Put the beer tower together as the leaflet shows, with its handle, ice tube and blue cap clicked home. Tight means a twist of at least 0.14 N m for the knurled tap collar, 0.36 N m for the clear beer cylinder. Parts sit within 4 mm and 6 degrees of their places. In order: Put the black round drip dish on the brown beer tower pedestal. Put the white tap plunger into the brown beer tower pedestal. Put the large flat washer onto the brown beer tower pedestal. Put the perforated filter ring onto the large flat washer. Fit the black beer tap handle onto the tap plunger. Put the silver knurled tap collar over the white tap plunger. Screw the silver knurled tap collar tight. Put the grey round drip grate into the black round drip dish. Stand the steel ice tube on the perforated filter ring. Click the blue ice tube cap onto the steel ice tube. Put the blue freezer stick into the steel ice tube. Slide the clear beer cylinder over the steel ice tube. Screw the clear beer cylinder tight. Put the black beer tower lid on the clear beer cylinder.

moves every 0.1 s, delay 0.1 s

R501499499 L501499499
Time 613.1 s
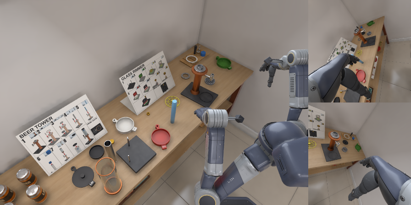C549 R644680454500600500501500600096t515488623i521606624m504606625r487607622l472604602e648683374 L560699392500600500499500400096t515512623i521394624m504394625r487393622l472396602e551704314

hold
Li501500500r500511501l500502501
Li502500500m501500500r500542494l502524507
Lm502500500r502564467l506554496
Li502500500r503553447l507562468
Lr502525453l504539454
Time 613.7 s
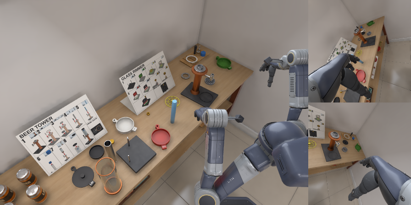C549 R644680454500600500502500600096t515488623i521606624m504606625r487607622l472604602e648683374 L560699392500600500499500400096t515512623i523395624m505394625r488435615l474421609e551704314

Lr501504475l502513464
hold
Lr500500498
R505502497500499500500 L502501504500499500500r500500498l501500498
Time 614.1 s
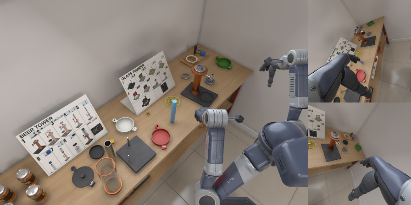C549 R644680454500600500501500600096t515488623i521606624m504606625r487607622l472604602e648683374 L560699392500600500499500400096t515512623i524395624m506394625r490460568l478461564e551704314

R511506494500497500500 L503504513500498500500
R517510492500493500500 L505508524500495500500l500500498
R521513491500490500500 L506512533500492501500l500500498
R525516489500488501500 L507514540501490501500e491501531
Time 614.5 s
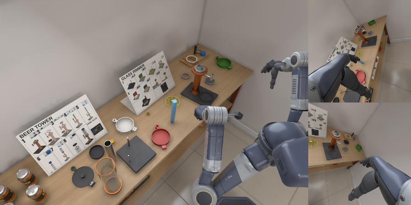C549 R648683452500600500496500600096t515488623i521606624m504606625r487607622l472604602e649687374 L561701398501600499503499400096t515512623i524395624m506394625r490460566l479461562e549703318

R529519487500486501500 L507515545501490500500e492502537
R529518487500486500500 L507515544501490500500l500500499e493500537
R524514489500488500500 L507513538501491501500e495499533
R518510491500492500500 L505510529501493501500
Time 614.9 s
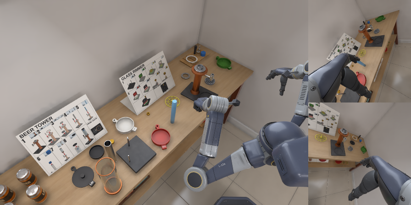C549 R659691448500600500476500597096t515488623i521606624m504606625r487607622l472604602e653694373 L564708417500600499517499401096t515512623i524395624m506394625r490460566l479461560e544703333

R513507493500495500500 L503507519501496500500
R508504495 L502503510501498500500
R504502497 L502500503
hold
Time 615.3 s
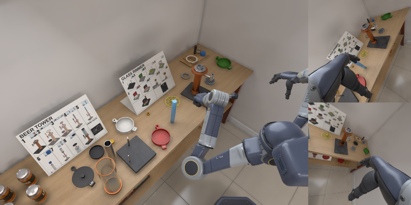C549 R665694445500600500467500595096t515488623i521606624m504606625r487607622l472604602e655697373 L565712427500600500524500403096t515512623i524395624m506394625r490460566l478461560e544703341

hold
hold
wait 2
R502499498 L502499498
hold
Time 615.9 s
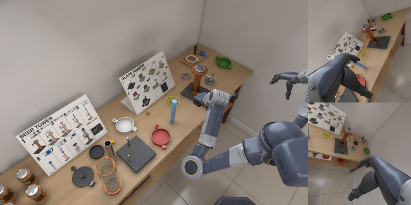C549 R665694445500600500468500595096t515488623i521606624m504606625r487607622l472604602e655697373 L565712427500600500524500403096t515512623i524395624m506394625r490460566l478461560e544703341

hold
L501499498
B502500502
B506501506
L501499500 B513502512
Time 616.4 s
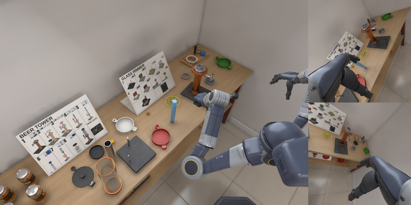C549 R665694445500600500468500595096t515488623i521606624m504606625r487607622l472604602e655698374 L565712426500600500524500403096t515512623i524395624m506394625r490460566l478461560e544703341

B520503519
B526504526
B531505531
B536506536
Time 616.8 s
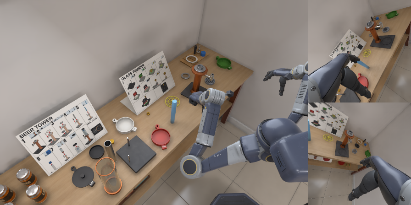C549 R657694453500600500462500593096t515488623i521606624m504606625r487607622l472604602e651697381 L558711429500600500530500405096t515512623i524395624m506394625r490460566l478461560e541703343

B541507541
B546508545
R501499499 B550509548
B553510552
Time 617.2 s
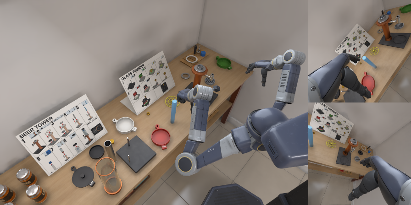C549 R638694470500600500451500587096t515488623i521606624m504606625r487607622l472604602e640697398 L542711434500600500541500409096t515512623i524395624m506394625r490460566l478461560e536703346

B555510555
B557511557
B558511557
B558511558
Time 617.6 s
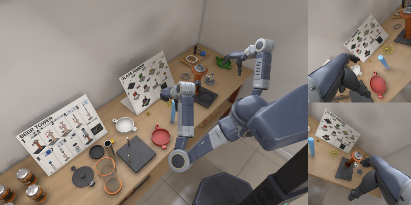C549 R608694489500600500437500578096t515488623i521606624m504606625r487607622l472604602e622697418 L520712438500600500556500417096t515512623i524395624m506394625r490460566l478461560e528703350

B558511558
B557511557
B556511555
L502499499 B553510553
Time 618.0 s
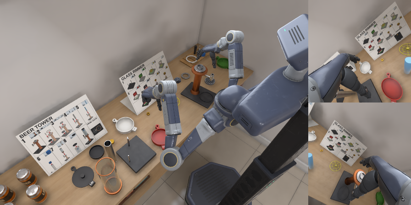C549 R573694503500600500424500566096t515488623i521606624m504606625r487607622l472604602e600697436 L495712437500600500570500428096t515512623i524395624m506394625r490460566l478461560e520703352

B550509550
B547508546
B543507542
B537506537
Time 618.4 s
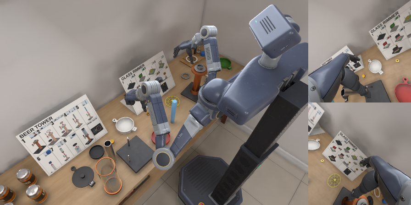C549 R541694510500600500415500553096t515488623i521606624m504606625r487607622l472604602e578697448 L475712433500600500580500440096t515512623i524395624m506394625r490460566l478461560e512703353

B532506532
B527505527
B521503521
B515502514
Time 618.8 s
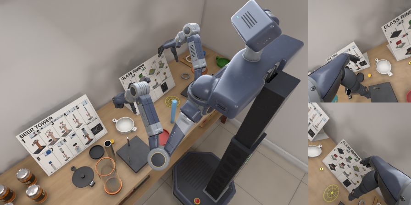C549 R520694512500600500410500544096t515488623i521606624m504606625r487607622l472604602e563697454 L462712428500600500586500448096t515512623i524395624m506394625r490460566l478461560e507703352

B508501508
hold
hold
hold
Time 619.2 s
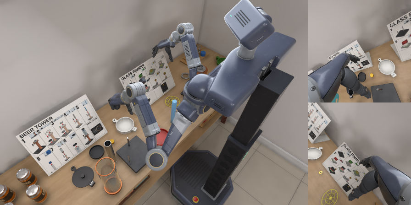C549 R514694512500600500409500542096t515488623i521606624m504606625r487607622l472604602e559697455 L458712427500600500587500451096t515512623i524395624m506394625r490460566l478461560e506703352

hold
hold
hold
hold
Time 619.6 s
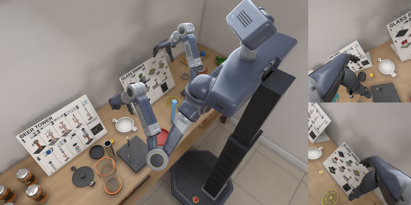C549 R514694512500600500409500542096t515488623i521606624m504606625r487607622l472604602e559697455 L459712427500600500587500451096t515512623i524395624m506394625r490460566l478461560e506703352

hold
hold
L502500499
L501505497500499500500
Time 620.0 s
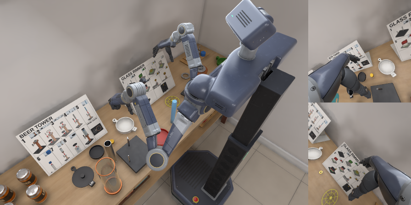C549 R514694512500600500409500542096t515488623i521606624m504606625r487607622l472604602e559697455 L459712427500600500587500451096t515512623i524395624m506394625r490460566l478461560e506703352

L501511492500497500500
L503516488501496500500e521517499
L505520485501495501500e529523501
L506523484501494501500e534525503
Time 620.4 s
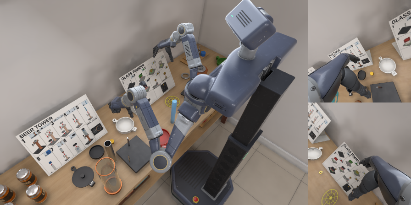C549 R514694512500600500409500542096t515488623i521606624m504606625r487607622l472604602e559697455 L459716423500600501589500454096t515512623i524395624m506394625r490460566l478461560e511707351

L507524485501494502500e538527507
L508522488502493503500e541528513
L508519490503493503500e542527519
L507514493503493504500e540525524
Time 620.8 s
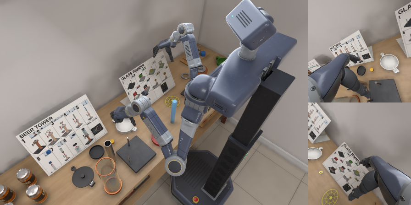C549 R514694512500600500409500542096t515488623i521606624m504606625r487607622l472604602e559697455 L461727417497600503593504463096t515512623i524395624m506394625r490460566l478461560e528719355

L506508496504492505500e536523529
L504502498504492506500e532520532
L501498499503493507500e526516533
L498494500502494507500e519512533
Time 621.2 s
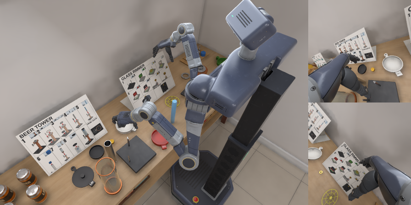C549 R514694512500600500409500542096t515488623i521606624m504606625r487607622l472604602e559697455 L462731415489599508596513475096t515512623i524395624m506394625r490460566l478461560e545729367

L497492499502494507500e514509530
L498491499502495506500e510506524
L498492499501496504500e505504518
L499495499501497502500e502502511
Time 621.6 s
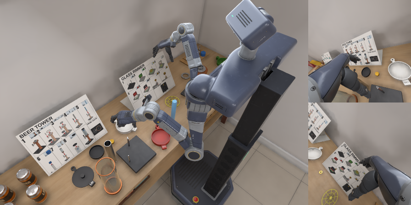C549 R514694512500600500409500542096t515488623i521606624m504606625r487607622l472604602e559697455 L460728415478597510596523484096t515512623i524395624m506394625r490460566l478461560e552733380

Le501501505
L502499499500500501500
hold
hold
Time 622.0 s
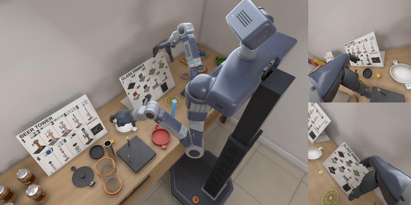C549 R514694512500600500409500542096t515488623i521606624m504606625r487607622l472604602e559697455 L460727415476596511596525486096t515512623i524395624m506394625r490460566l478461560e553734382

hold
L502500501
L502501501501500499500
L503503501501499498500e500502507
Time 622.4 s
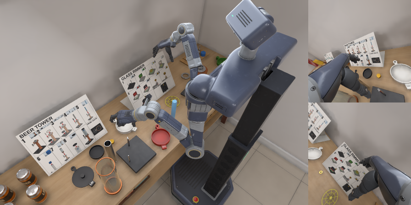C549 R514694512500600500409500542096t515488623i521606624m504606625r487607622l472604602e559697455 L460727415476596511596525486096t515512623i524395624m506394625r490460566l478461560e553733382

L504506503502499497500e502502508
L505507504503499496500e503501508
L506508505503499496500e503501509
L506509506504498495500e503502510
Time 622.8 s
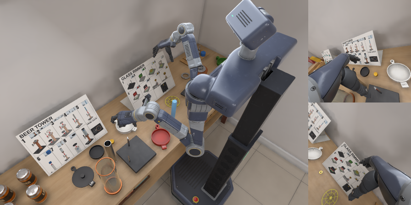C549 R514694512500600500409500542096t515488623i521606624m504606625r487607622l472604602e559697455 L461730416481597514597521488096t515512623i524395624m506394625r490460566l478461560e553734385

L506509508505498495500e502502513
L505509510505498494500e502501514
L504508511505498494500e500501516
L503507513506498494500e499501517
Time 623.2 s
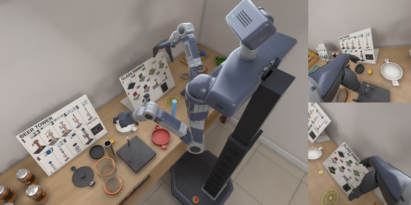C549 R514694512500600500409500542096t515488623i521606624m504606625r487607622l472604602e559697455 L463734420489597520599513493096t515512623i524395624m506394625r490460566l478461560e555735389

L502505513507498495500e497502518
L500502513507498495500e494501517
L498499514506498496500e491500517
L495497514506498496500e488500516
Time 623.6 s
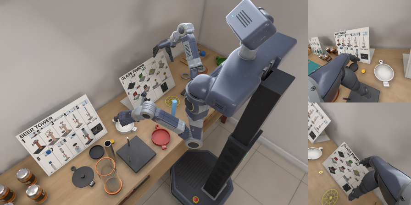C549 R514694512500600500409500542096t515488623i521606624m504606625r487607622l472604602e559697455 L463736427496595530600506497096t515512623i524395624m506394625r490460566l478461560e553735396

L493494513506498497500e485500515
L490492510505498498500e483499513
L488490508504498499500e481499510
L486488505503498499500e479498507
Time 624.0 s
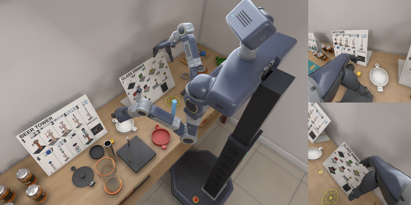C549 R514694512500600500409500542096t515488623i521606624m504606625r487607622l472604602e559697455 L459734432499593538600501500096t515512623i524395624m506394625r490460566l478461560e547735403

L485486502502498500500e477498504
L485486499501498501500e477498501
L484487495500497501500e476497497
L484488492498497501500e476496493
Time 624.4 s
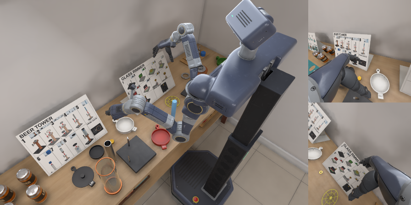C549 R514694512500600500409500542096t515488623i521606624m504606625r487607622l472604602e559698455 L451728433497592540600501503096t515512623i524395624m506394625r490460566l478461560e537734404

L484488488497497501500e477495490
L486490485496497500500e478495488
L487492483495497500500e480495485
L488493481494496500500e483495483
